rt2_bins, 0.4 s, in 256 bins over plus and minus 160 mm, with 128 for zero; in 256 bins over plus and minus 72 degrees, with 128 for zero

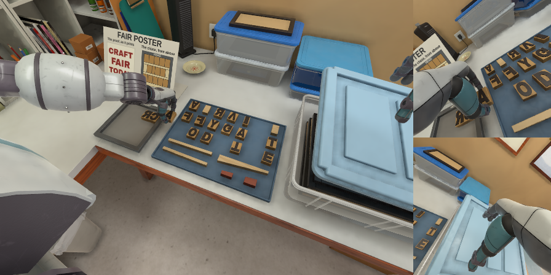R 651 -168 1199, 0 0 -100, 100 0 0, 119, tips 21 -14 152, 30 130 154, 6 130 155. L 583 465 870, 3 0 -100, -99 -15 -3, 28, tips 22 -24 153, 22 -90 154, 9 -56 78. Camera 163 37 1466, 52 30 -80, 50 -87 0

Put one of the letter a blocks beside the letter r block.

0 128 128 128 128 128 128 0 128 128 128 128 128 128 128 128 128 119 211 128 128 128 127 226 128 128 128 128 128 128 128 128 128
